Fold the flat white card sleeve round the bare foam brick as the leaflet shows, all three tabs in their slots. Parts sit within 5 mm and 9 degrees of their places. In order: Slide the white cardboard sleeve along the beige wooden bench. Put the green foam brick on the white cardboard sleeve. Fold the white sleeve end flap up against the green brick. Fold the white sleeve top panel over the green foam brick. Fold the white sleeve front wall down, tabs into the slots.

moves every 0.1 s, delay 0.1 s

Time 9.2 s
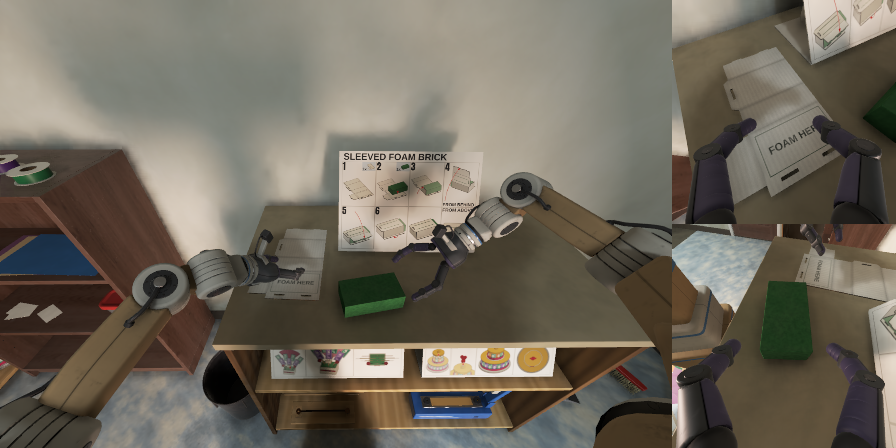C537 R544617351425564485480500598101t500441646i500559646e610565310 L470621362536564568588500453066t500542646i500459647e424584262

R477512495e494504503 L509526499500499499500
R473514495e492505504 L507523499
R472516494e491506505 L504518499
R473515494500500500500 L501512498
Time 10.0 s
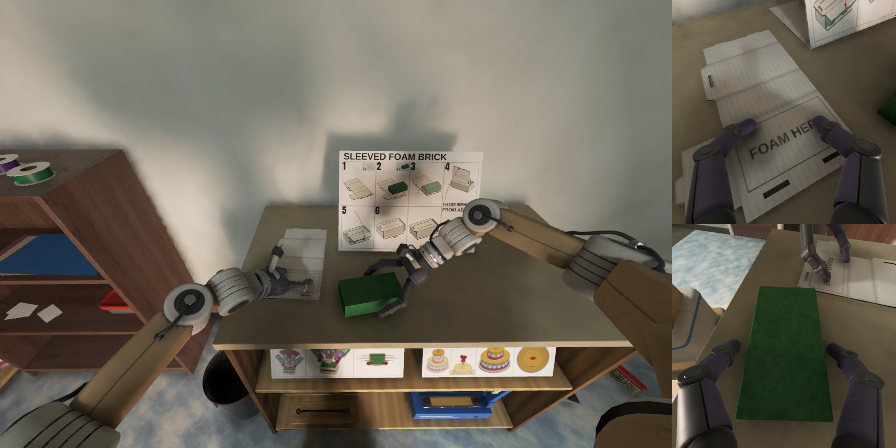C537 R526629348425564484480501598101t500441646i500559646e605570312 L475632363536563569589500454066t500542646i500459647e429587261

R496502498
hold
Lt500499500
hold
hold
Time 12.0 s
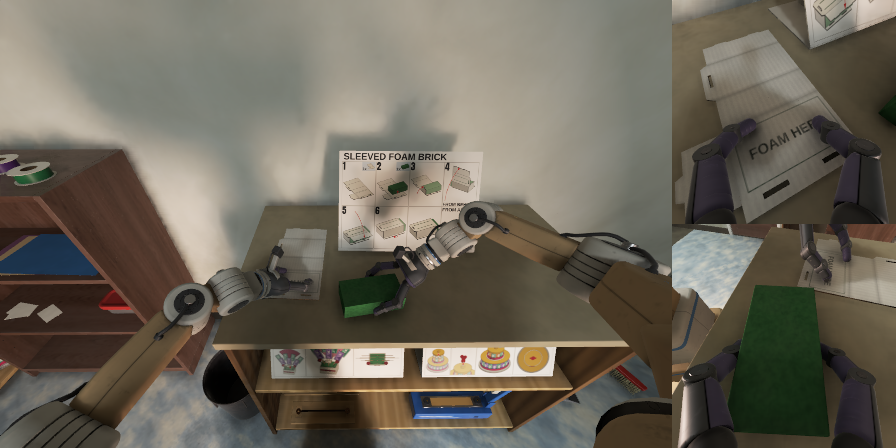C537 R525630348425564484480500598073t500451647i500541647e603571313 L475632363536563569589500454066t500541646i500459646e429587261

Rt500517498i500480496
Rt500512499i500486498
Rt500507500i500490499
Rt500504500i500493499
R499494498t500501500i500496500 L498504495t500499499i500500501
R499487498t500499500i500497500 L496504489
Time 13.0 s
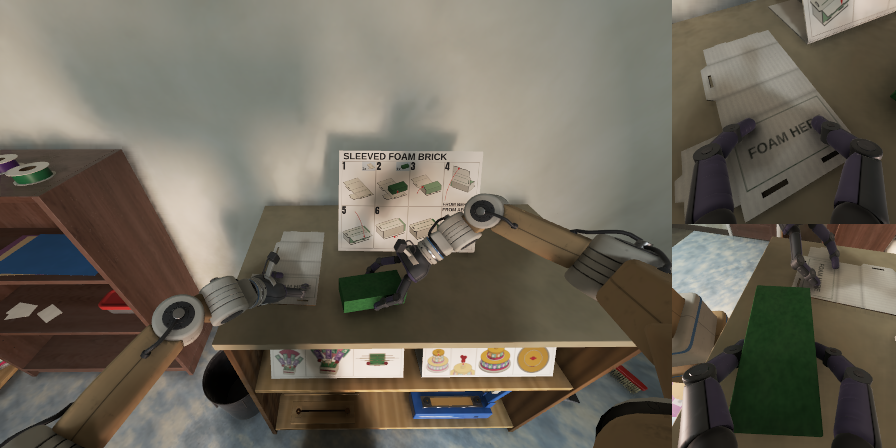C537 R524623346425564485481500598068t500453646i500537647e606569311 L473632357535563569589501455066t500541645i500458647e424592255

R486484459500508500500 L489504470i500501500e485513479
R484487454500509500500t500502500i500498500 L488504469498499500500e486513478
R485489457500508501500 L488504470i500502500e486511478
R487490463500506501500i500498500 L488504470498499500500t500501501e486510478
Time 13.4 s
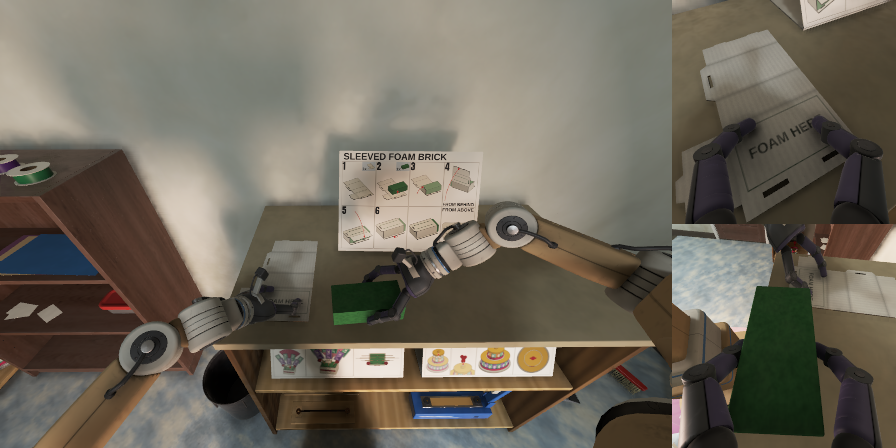C537 R519616331424565494492500600069t500452646i500538647e616569303 L468632346534563570590501456066t500541646i500458647e417598246

R492493476500504501500 L488504470
R496496489 L488504470498499500500
Rt500501500 L488504471499498500500
L489504471i500501500
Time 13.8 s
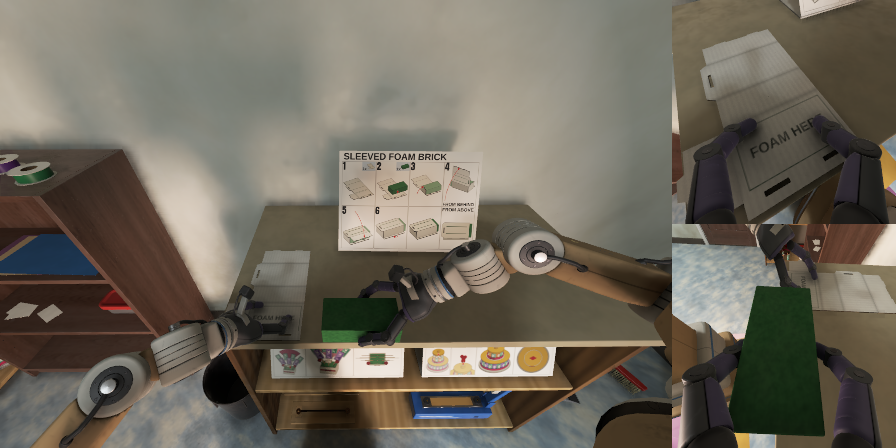C537 R516613321424565500500500600069t500452646i500538647e619569300 L464632334533563570590500457066t500542646i500460647e411602237

L490504474
L492504479
L494504485t500499500i500500499
L496504491
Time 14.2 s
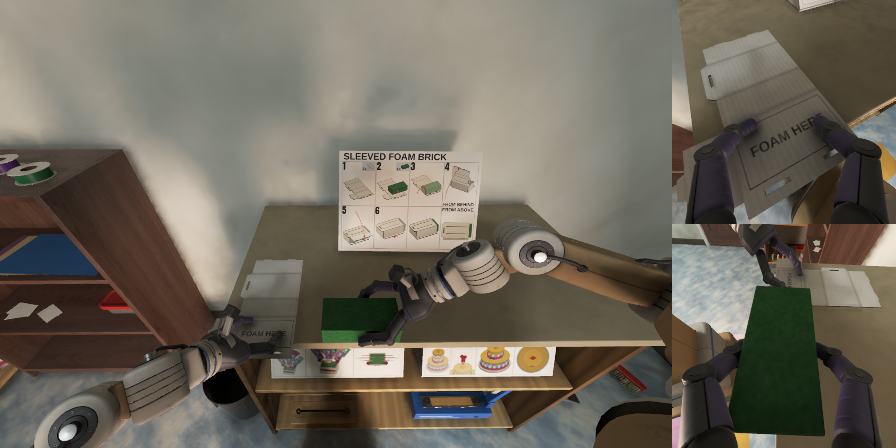C537 R516613321423564500499500600069t500452646i500538647e619569300 L461632325532563571591500458066t500542646i500460647e407604228

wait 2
Lt500499499
Li500500501
hold
Lt500499500i500499501
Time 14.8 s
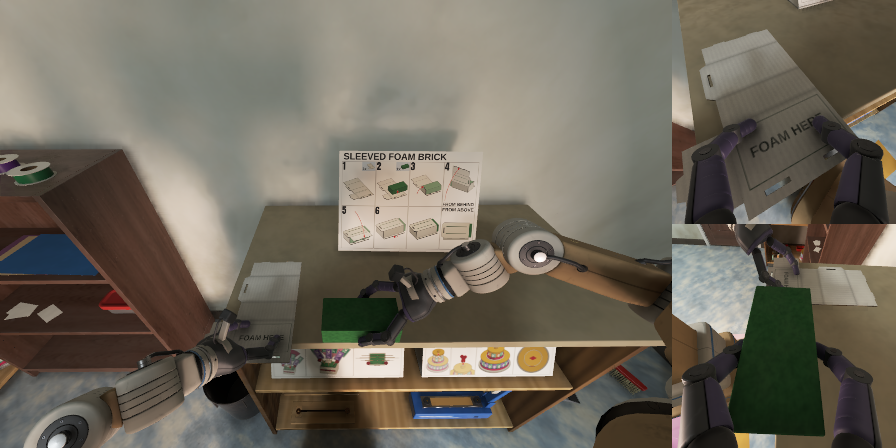C537 R516614321423564499499500600069t500452646i500538647e619569300 L460632323533563570591500458066t500542646i500460646e407604227

hold
L498503498i500499501
L498503500
L498504502
L498504503
L498502503t500498501i500498501
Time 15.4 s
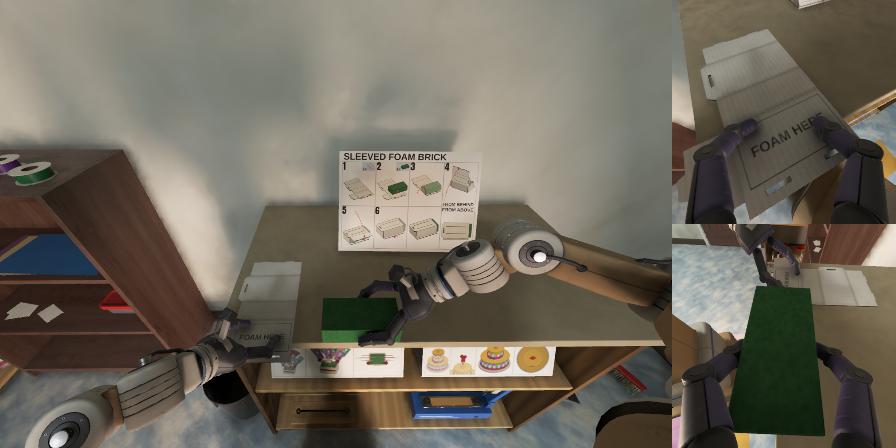C537 R516613322423564499499500600069t500452646i500538647e619569300 L460632324532563570591500458065t500542646i500460646e407604228

L498499502i500497501
L498496501
L499494500i500497501
R493500498 L498490496i500498500
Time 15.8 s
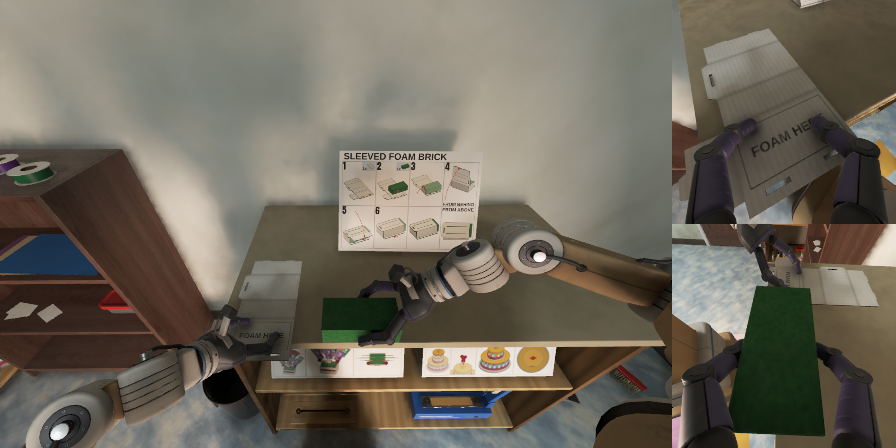C537 R516614321423564499499500600069t500452646i500538647e619569300 L460632325532564570591500458065t500540647i500459647e407604228

R482502499 L496487492t500501499i500500499
R469503501500500501500 L491487485502501499500i500501499
R459505502500499501500 L485491477505503497500e479497475
R453505502500499501500 L481496468507505495500e474497457
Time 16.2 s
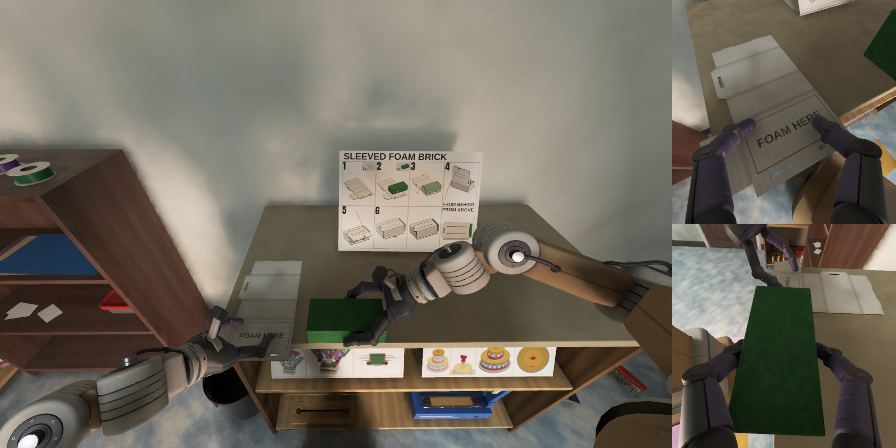C537 R507615322423563499499500600069t500452646i500538647e613574303 L457627320533562571590500457066t500541646i500458647e405603227

R452505501500499501500 L476501463509506494500
R453506501 L475505461511507494500
R453506502501500501500 L475507461512508493500
R454506503501500501500 L480511469512507493500
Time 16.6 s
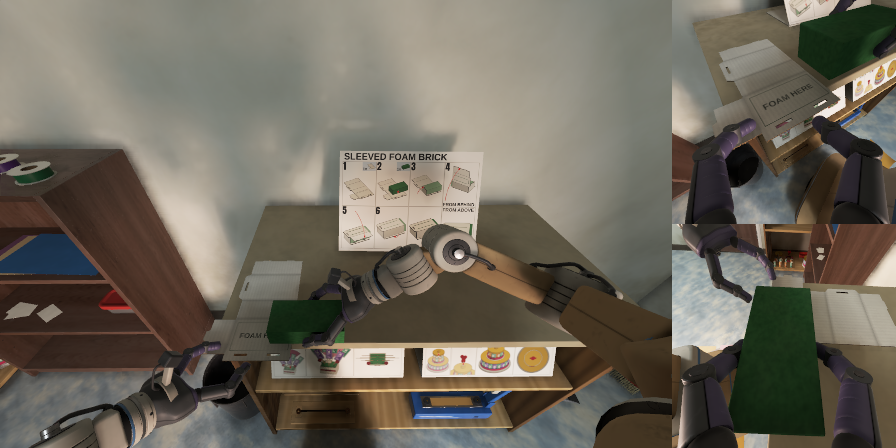C537 R487618323422563497497501600069t500452646i500538647e595583310 L448628305544550574586499449066t500541646i500459647e395601205

R457507503500500501500 L486518482511504494500
R463510502500500501500 L491523492510502495500
R474513500 L496522499508501496500
R483515500 L500517501505500497500
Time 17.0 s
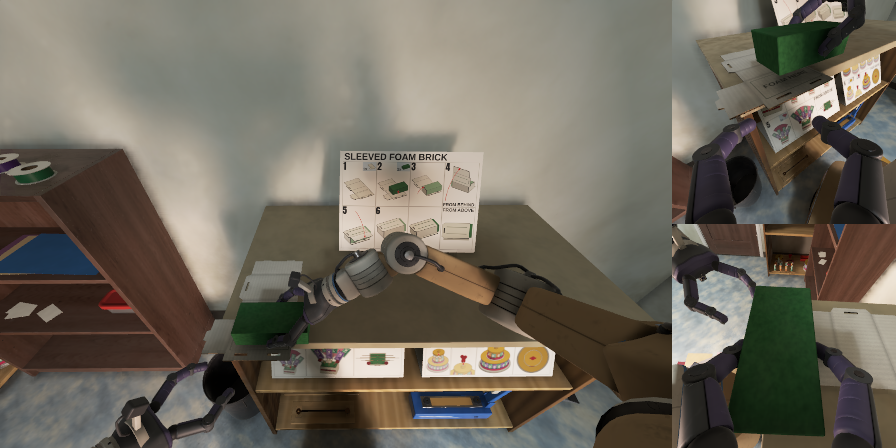C537 R469622324421562496496501600069t500452646i500538647e578587313 L443636299552535578583499444066t500541646i500459647e394599191

R490515500 L501507501
R494512500e494502498
R497508499
R500505499 L501499499501500500500
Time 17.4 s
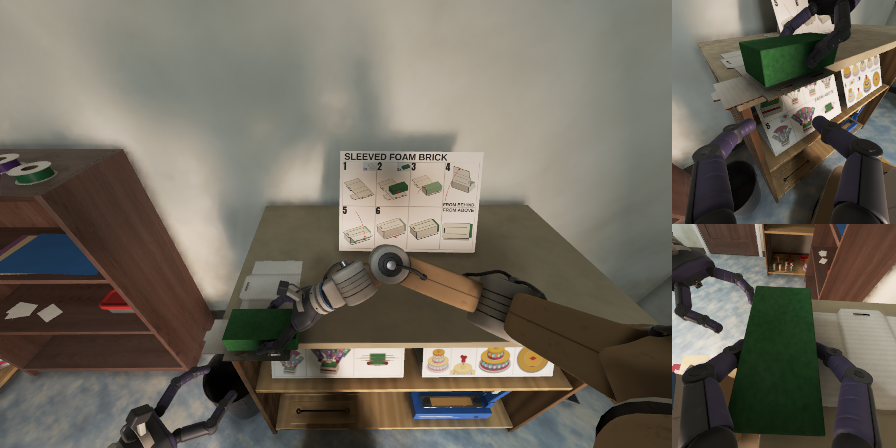C537 R465629324421562497496501600069t500452646i500538647e572590311 L443639299553531579583499445066t500541646i500459647e397601191

hold
L501499500500500500500
hold
hold
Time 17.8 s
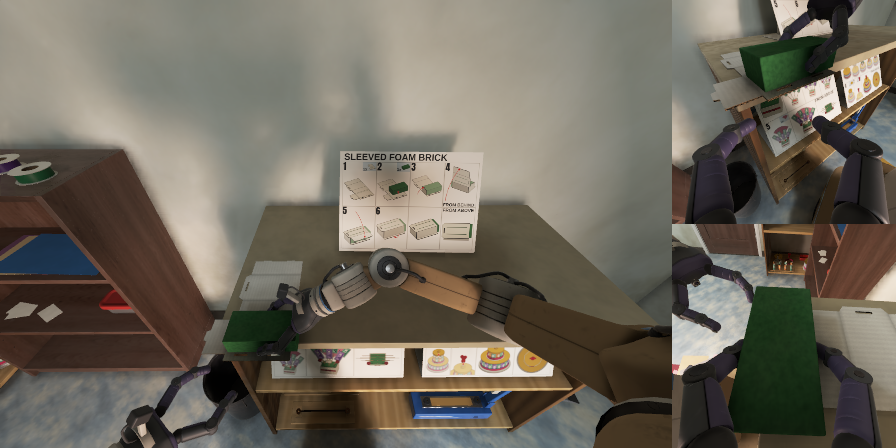C537 R465630324421561497497500600069t500452646i500538647e572590311 L443639300553531579583500444066t500541646i500459647e397601191

L500498499
hold
hold
L501499500
R502499500 L502499501
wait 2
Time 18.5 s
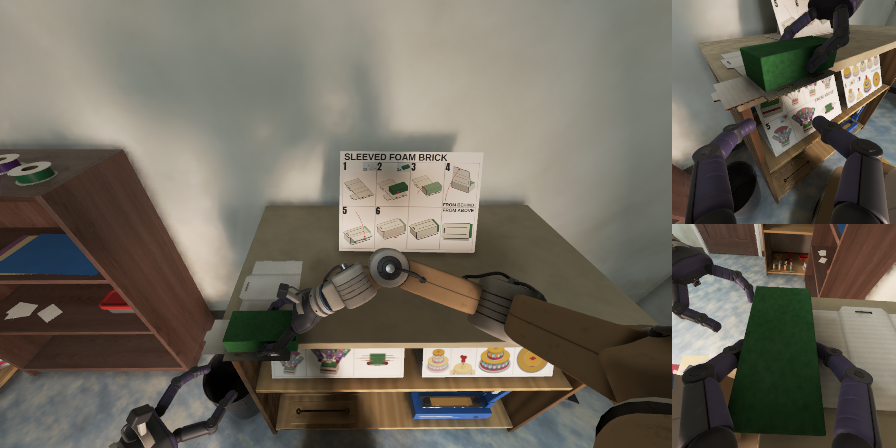C537 R465630324421561497497500600069t500452646i500538647e573590311 L443639300553531579583500444066t500541646i500459647e397601191

hold
Rt500501500i500499500
Rt500499500i500499500
Rt500498500i500502500
Rt500496500i500505500
Rt500492500i500514500
Rt500494500i500512500
Rt500499500
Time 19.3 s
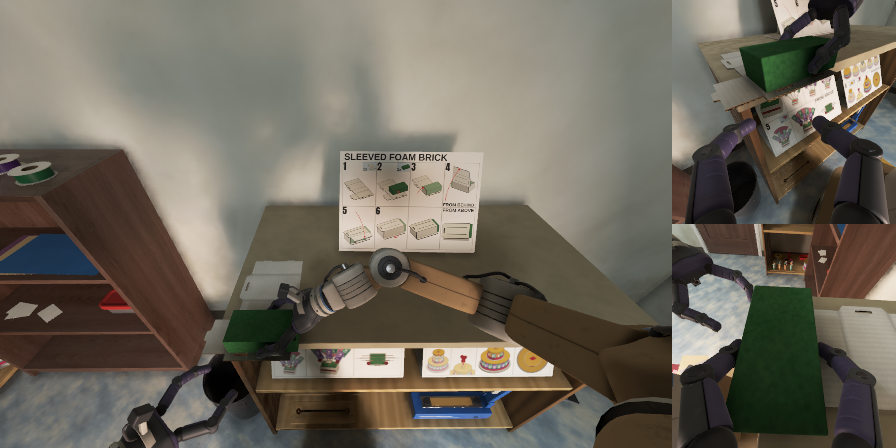C537 R465630324421561497497500600084t500446646i500547647e573590311 L443639300553531579583500444066t500541646i500459647e397601191

Rt500503500
hold
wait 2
R494499499500500498500 L500499504
R486500498500500495500 L500499509
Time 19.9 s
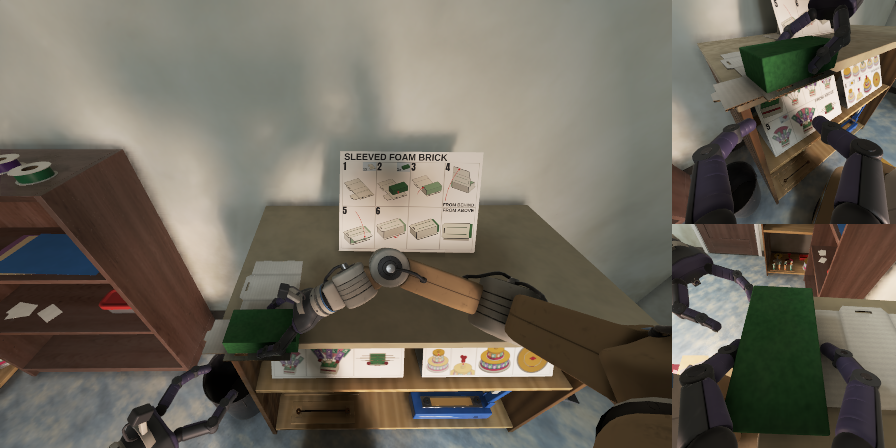C537 R465630324421561497497500600087t500448646i500551647e573590311 L443639300553531579583500444066t500541646i500459647e397601191

R479501497500501493500 L500499514
R477502497500501493500 L500498515
R482503497500501494500 L499498513
R489505498500501496500 L500497511500501501500
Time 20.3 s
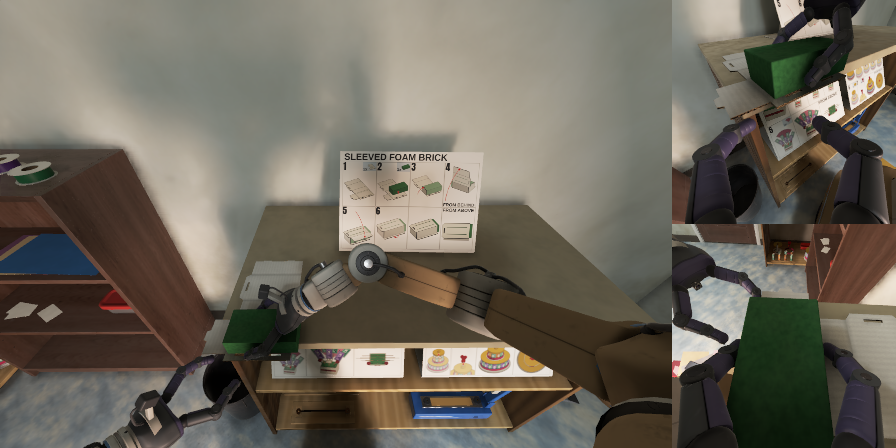C537 R457631323427568497497501600087t500448646i500552647e562588312 L443639305553531579583500444066t500541646i500459647e398602196

R495505499 L500495506500502501500
R499505500 L500492501500503500500
R500505499 L499489500500503500500
L500488500
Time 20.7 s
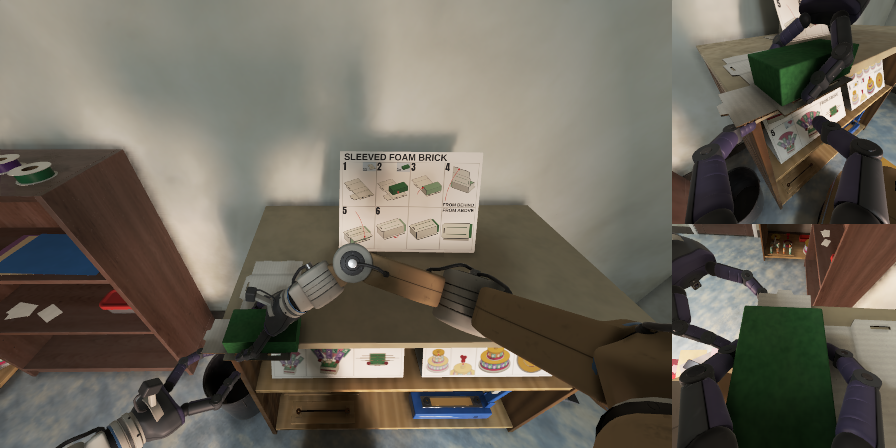C537 R453632324429570499498500600087t500448646i500551646e557587313 L442638308555531578582500442066t500541646i500459647e397602200

L501487500
L502486500i500501500
L504487501
L505488502
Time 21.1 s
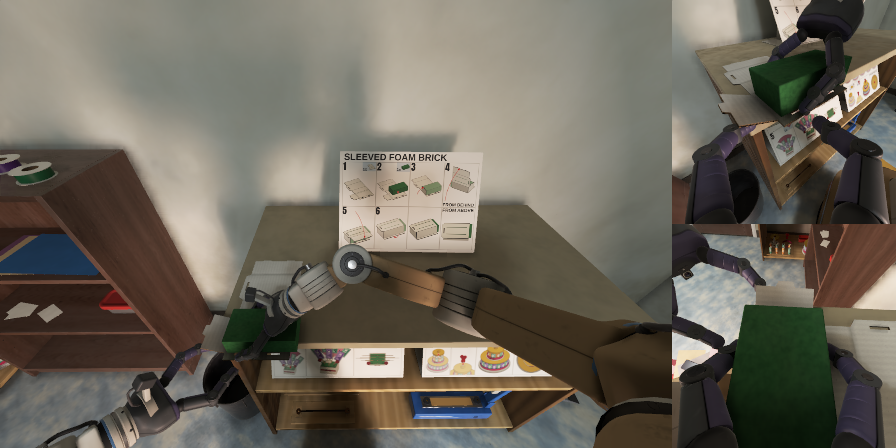C537 R453633324429570499499499600087t500448646i500551646e557587313 L442633308556531577581500441066t500541646i500459647e395601200

L506488502
Ri500501501 L508489501
L510490500
Rt500501500 L511492500
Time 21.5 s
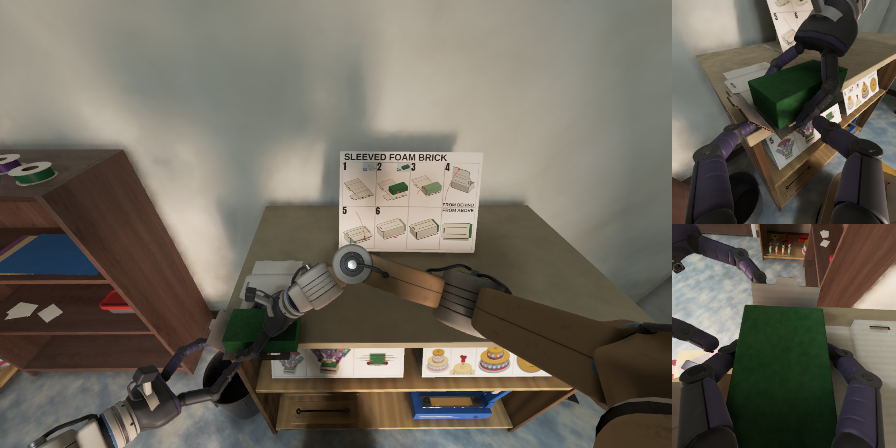C537 R453633324429570499499499600087t500448646i500551646e557587313 L445629309556531577581500441065t500541646i500459647e395601201

Ri500502501 L510494500
L509495500
L506496500i500501500
L502498499
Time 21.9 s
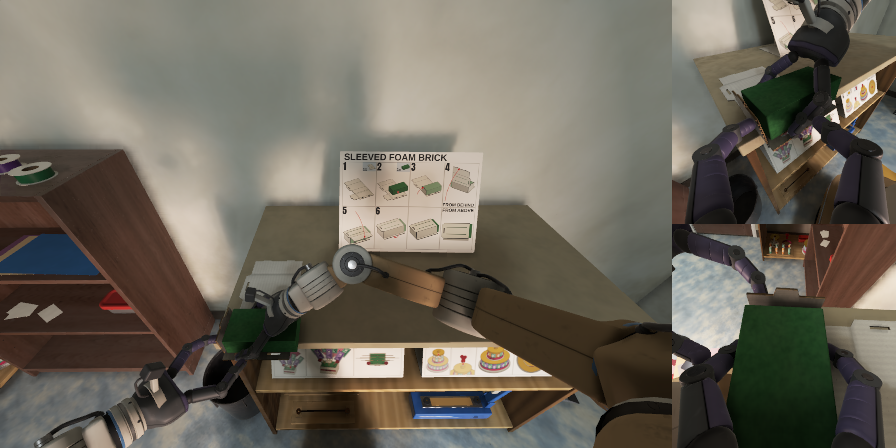C537 R453633324429570500499499600087t500448646i500551646e557587313 L448627310556531577581500441066t500541646i500458647e396602202

L497501498
L492504497
L490507497
Ri500502502 L490508496i500502500
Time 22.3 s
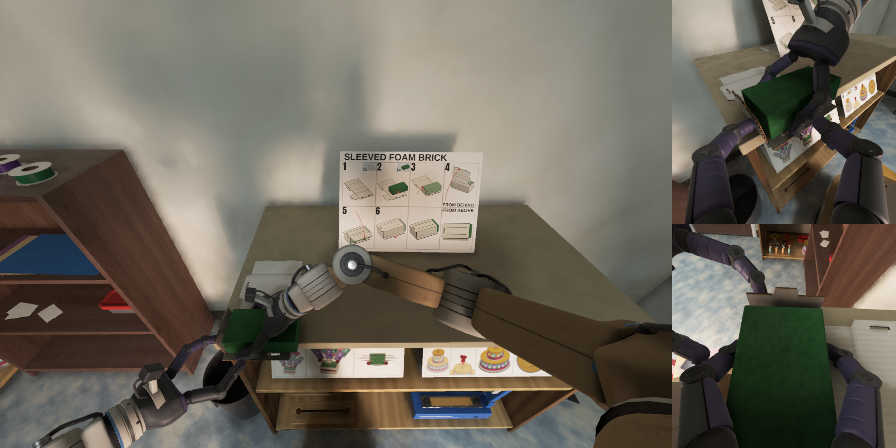C537 R453633324429570500499499600086t500448646i500551646e557587313 L447627309556531577581500441067t500541646i500458647e396601201

L490509496
R501503499t500499500 L492509495
R501500499i500502501 L496505490500499500500
R502496499 L499500486500498500500
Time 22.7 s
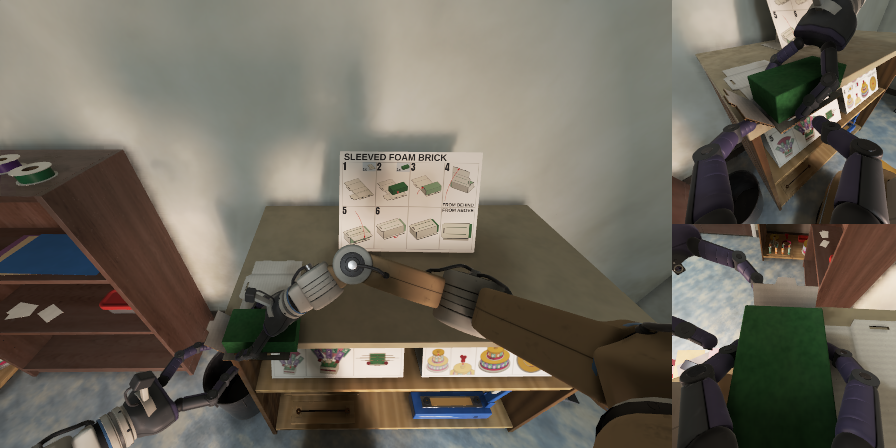C537 R453632324429570500499499600086t500448646i500551647e557587313 L443631308556531577581500441066t500541646i500459647e395600199

R502495499 L501497489i500499500
Ri500501499
Ri500499499
Ri500499499
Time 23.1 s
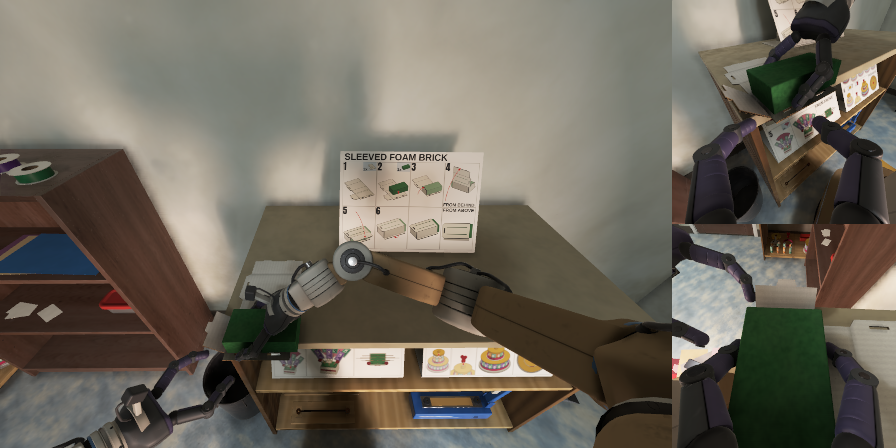C537 R454631323429571498498501600089t500448646i500553648e557587313 L443632303555531578582500443066t500541646i500459647e395600195

R502497499t500496500i500503499 L502498498
R506490499 L504497494499498501500
R512481499 L506495490498495501500
R517473500 L510494488498492501500e507502484
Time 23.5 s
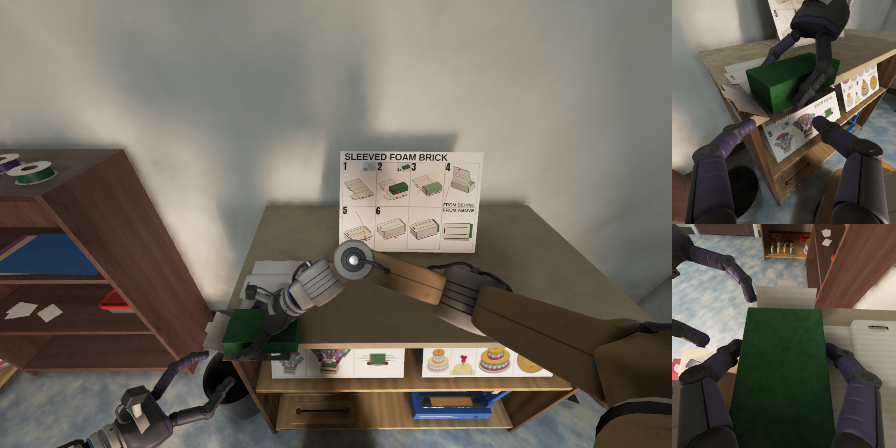C537 R455630323429570498498501600093t500445646i500554647e558586313 L443631302554532578582500443066t500541646i500459647e395600193

R521470501 L514494490498489502500
R525473506500501502500 L518496494498486502500
R528478512500504505500 L521497497498484501500
R533488522501507509500e543504496 L522497499498483501500
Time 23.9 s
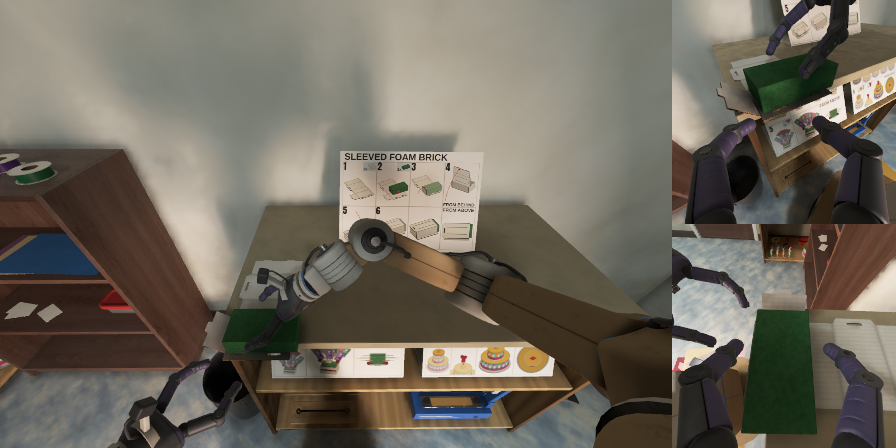C537 R463619324428570499499500600095t500444646i500555646e565583316 L448630299541535584590500456066t500541646i500459647e402602186

R537497530502510512500 L522497501497483501500
R539501535502511514500 L522498502497484501500
R538503537503511515500 L520499504498484501500
R532506538506510514500 L516501509499485501500
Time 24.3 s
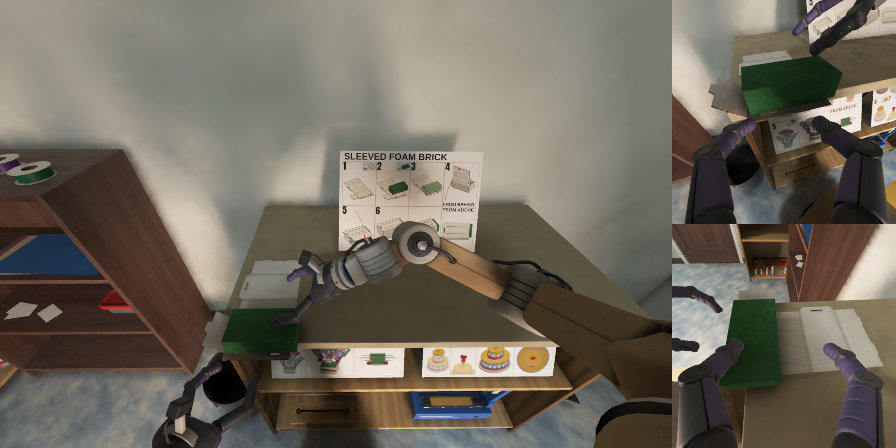C537 R476616336419558510512500599095t500444646i500555646e583586312 L456629300520539590598499478066t500541646i500459647e425610182

R524509537509509512500 L512502514499486501500
R515512537512508511500 L508502516500489501500
R509515537515507510500 L506501513500491500500
R507516537517506509500 L503500507
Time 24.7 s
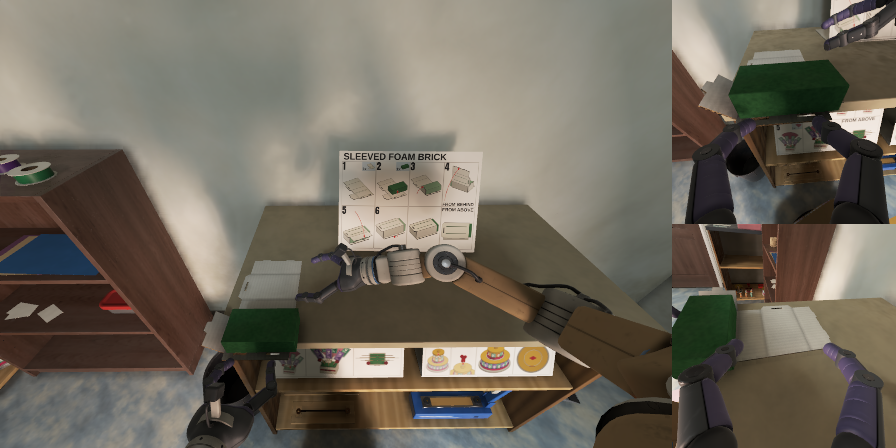C537 R486619353412540526525492597095t500444646i500555646e593591303 L460630305503541591600500497066t500541646i500459647e448611185

R506515535517506508500
R505513531515506507500
R504511524512505505500
R502506513507503503500
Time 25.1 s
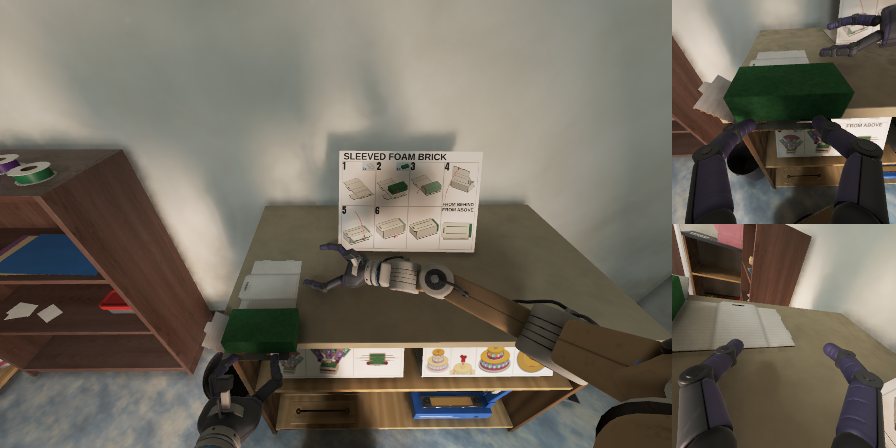C537 R489625368411522540534474591095t500444646i500555646e589596300 L461630307499541591600500501066t500541646i500459647e453611187

hold
hold
hold
hold
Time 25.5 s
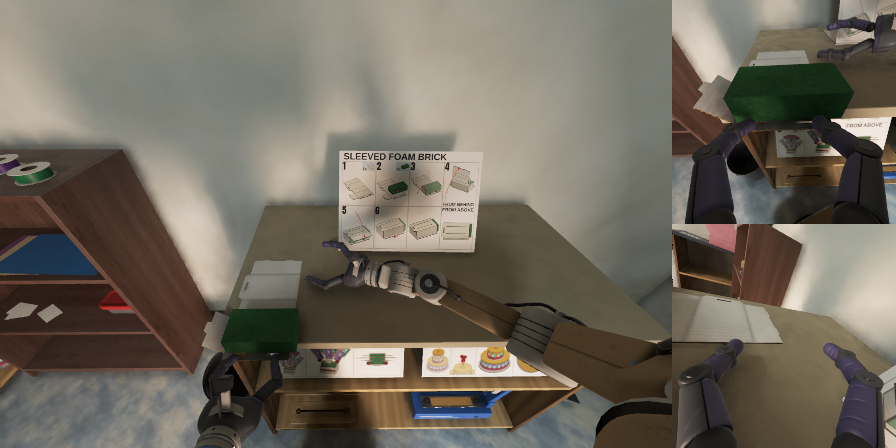C537 R490627372411517543537470588095t500444646i500555646e586597300 L461630307499541591600500501066t500541646i500459647e453611187

hold
L499499499
R498498498 L498499499
hold
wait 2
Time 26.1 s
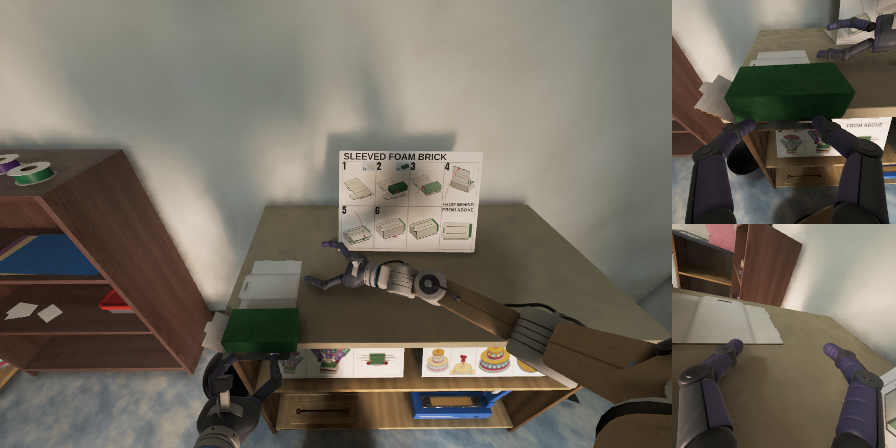C537 R490627372411517543537470588095t500444646i500555646e586597300 L461630307499541591600500501066t500541646i500459647e453611187

R498499499502499499500t500514500i500488500 L499501501
R497498499505498499500t500515500i500487500 L498504503
R496498498507497499500i500488500 L497505503
R494498498508496499500t500502500i500492500 L498505502
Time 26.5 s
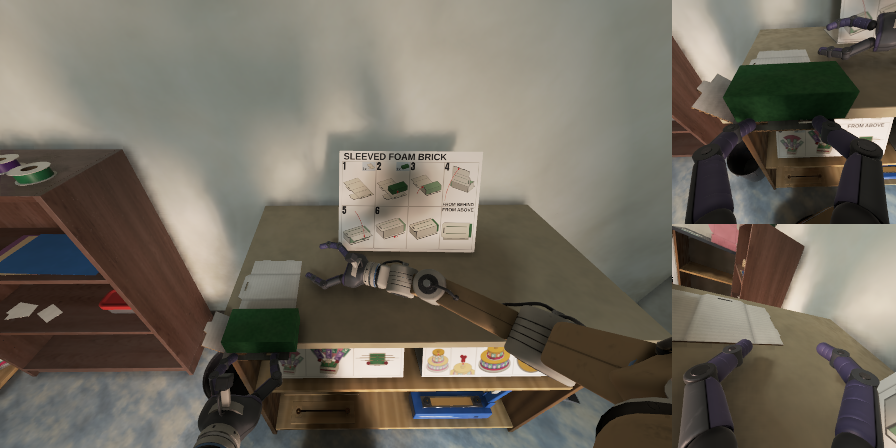C537 R489627372411516542535466587072t500456646i500545646e586597300 L460632308499541591600500501066t500541646i500459647e452611188

R494498498509496498500t500494500i500497500 L499504501
R494497498510496498500i500495500 L500504500
R496498498508497499500t500509499i500481497 L500504499
R495498499506498499500t500504500i500501500 L500503499i500501500
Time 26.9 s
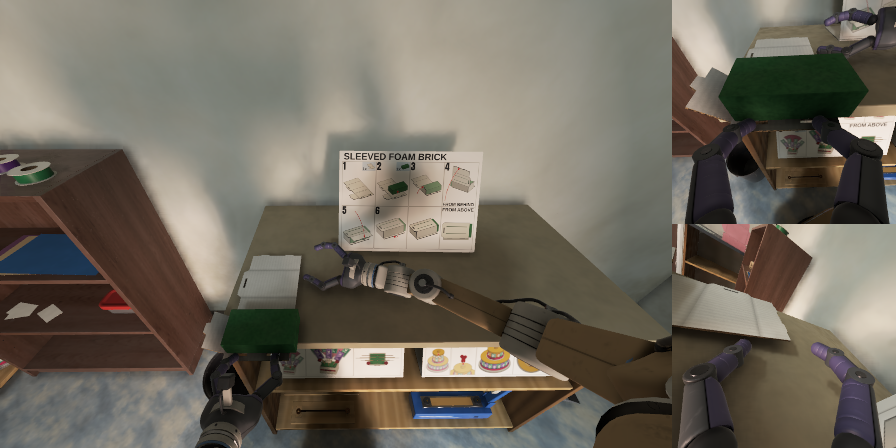C537 R487626371409513539529454584069t500453646i500539646e584596302 L460634309499541591600500501066t500541646i500458647e452611189

R491498499t500501500i500504501 L499501499500499500500i500501500
R486498498t500499500i500511501
R481498498i500505500 L500499499500500500500
R479498498t500501500
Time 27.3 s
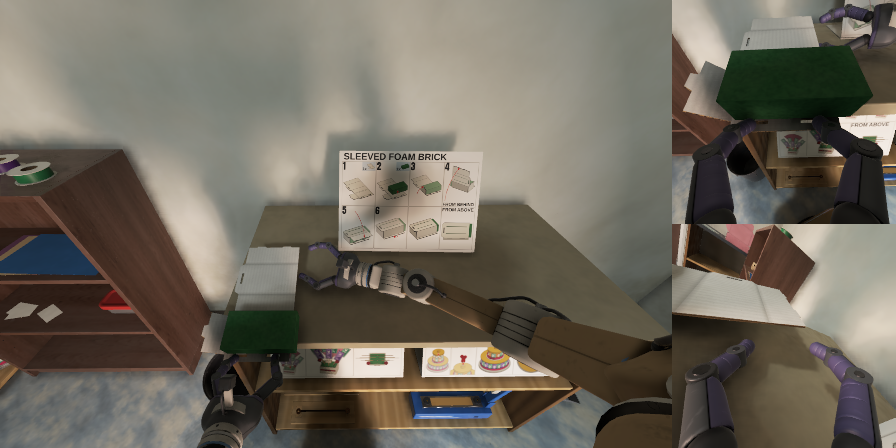C537 R482626371408512538528451582065t500458646i500539647e581596303 L460635309498541591600500502066t500541646i500459647e452611189

R480498498 Lt500500501
R484499499
R490498499 L500496498
L499493498
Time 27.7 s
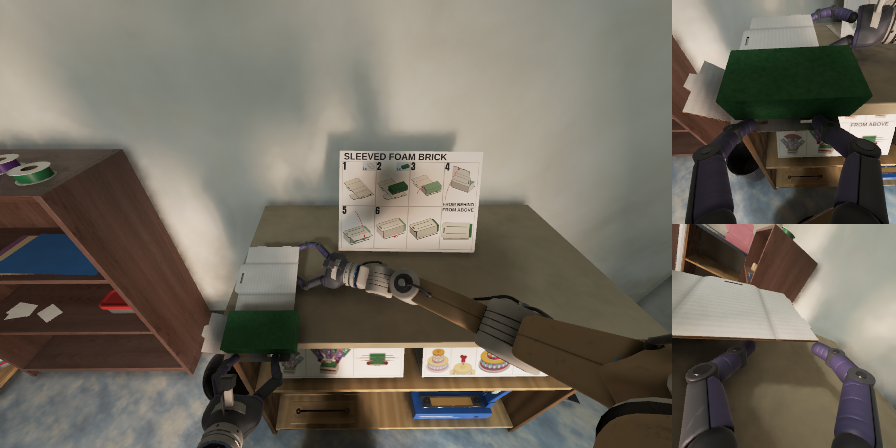C537 R475626371408512538528451582066t500458646i500541646e575597304 L460634309498541591600500502066t500541646i500459647e452611189

L500491498
L500490497
L499485493502500500500
L498478490504500500500
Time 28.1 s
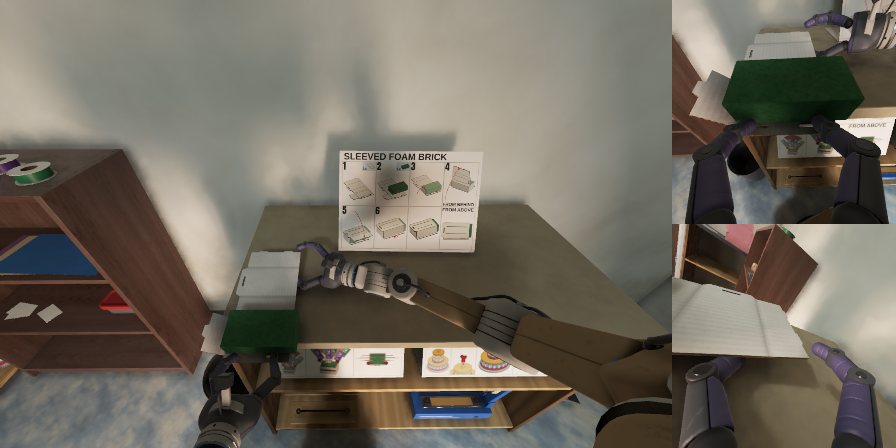C537 R474626371408512538528451582066t500458646i500541646e574597304 L460631308498541591600500502066t500541647i500459647e453611188

L498471494506500500500
L498468504507500500500
L498476521507500500500
L498487534507500500500
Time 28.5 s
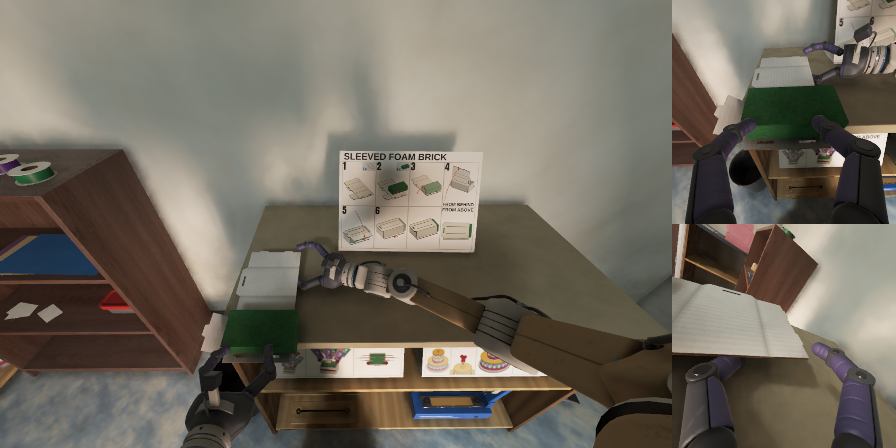C537 R475626371408512538528451582066t500458646i500541646e574597304 L459619308498533594600500502066t500541647i500459647e453610186

L498497539506500500500
L499503535504500500500
L500508522
L499513506
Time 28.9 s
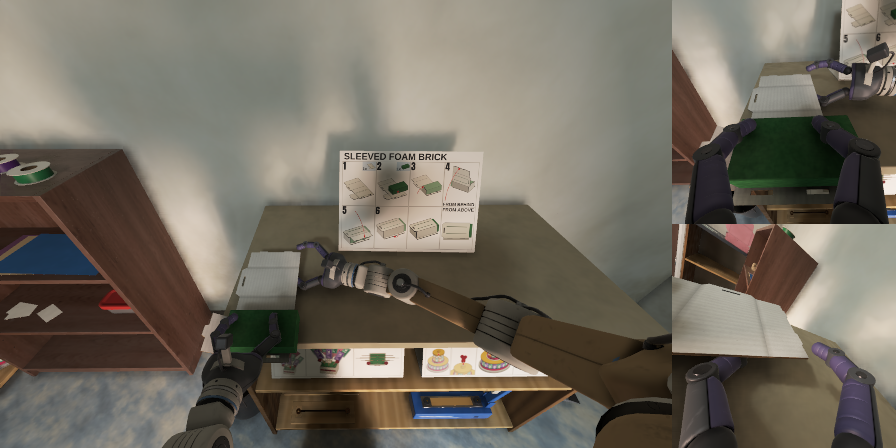C537 R475626371408512538528451582066t500458646i500541646e574597303 L459619324498526597600500502066t500541647i500459647e452613200

L499516499e492501501
L499518498t500500499e493501501
L499518498e495501501
L499519497
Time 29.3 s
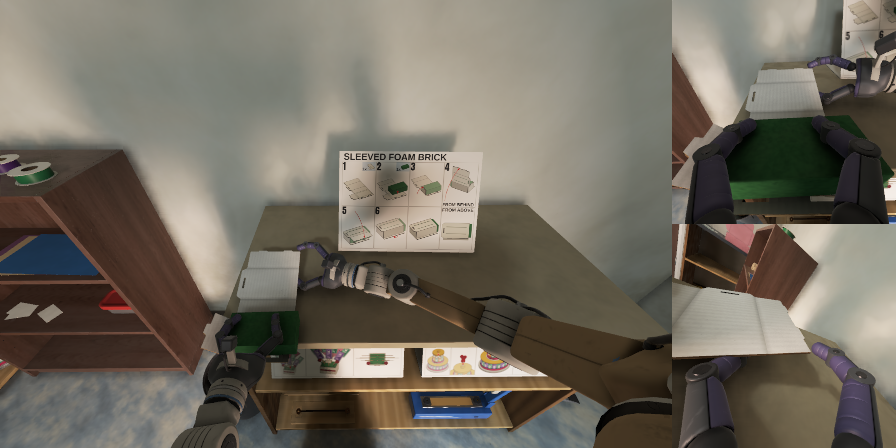C537 R475626371408512538528451582066t500458646i500541646e574597304 L459624325498523597600500502066t500541646i500459646e450613202

Rt500501500 L499516497
hold
L499509498
hold
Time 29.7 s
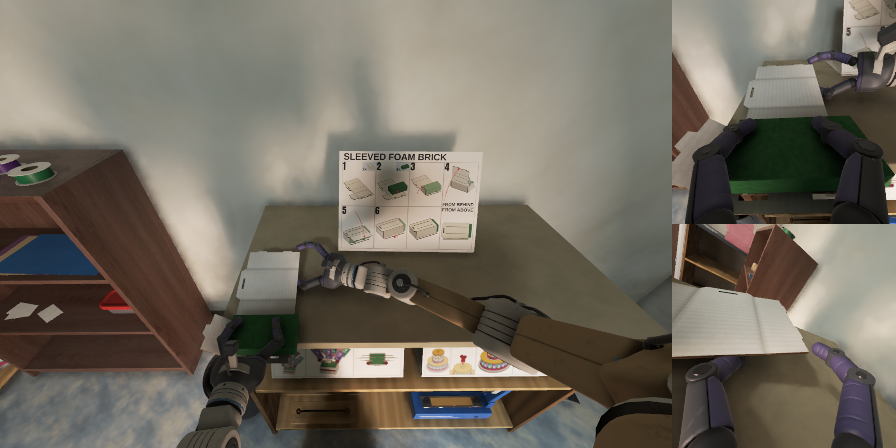C537 R474626371408512538528451582066t500458646i500541646e574597304 L459626325498523597600500502066t500542645i500459646e449613201

Lt500500501i500499501
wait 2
R501493506494501501500t500501500 Li500499500
R502487512487501503500
R502484509483502503500
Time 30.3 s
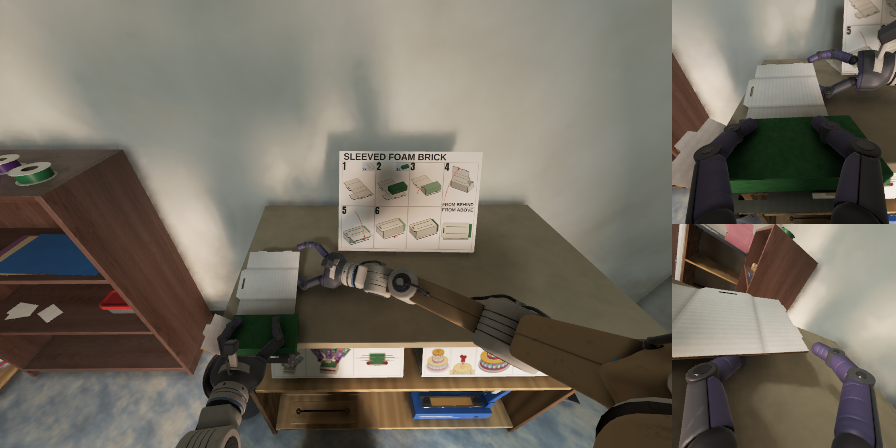C537 R475626372409513538529453584066t500458646i500541646e573596305 L459626325498524597600500502065t500541646i500459647e449613202

R502484500482503502500e509495504
R502484491482502502500
R502485486481502502500
R502487482481502501500 Lt500501500
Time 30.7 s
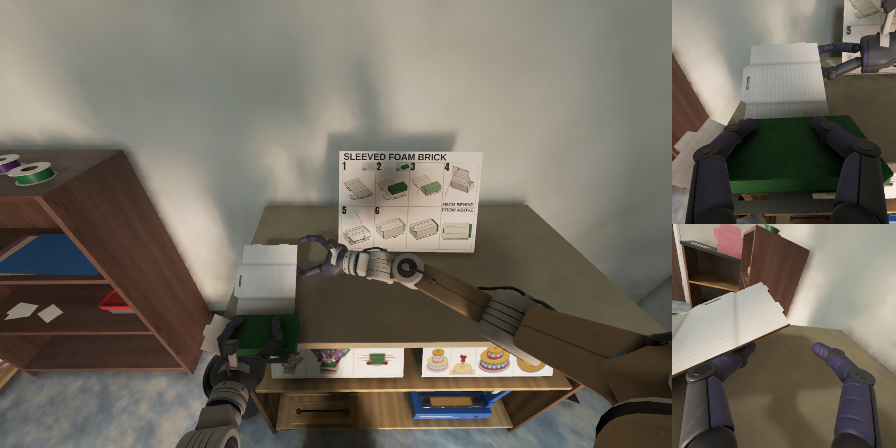C537 R476620373409519537533477591065t500459646i500541646e577594306 L459626325499524597600500502065t500541646i500459647e449614202

R503489479482502500500 Li500499500
R502490475481501500500
R500491474481500500500
R499492472483499501500
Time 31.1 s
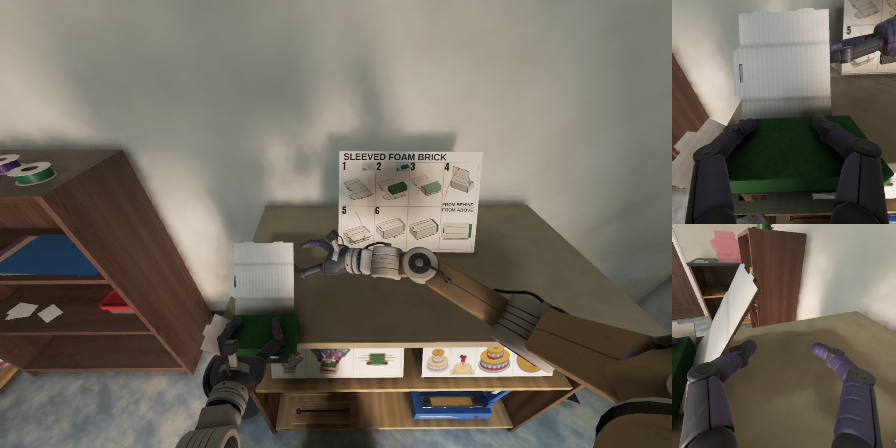C537 R477616365410528534536503593064t500460646i500541646e581595304 L459626325499524597600500502065t500541646i500459646e449614202

R499492470485498501500t500498499
R499494469488498501500
R499496469490499501500e509503493
R499498469492500502500t500498500
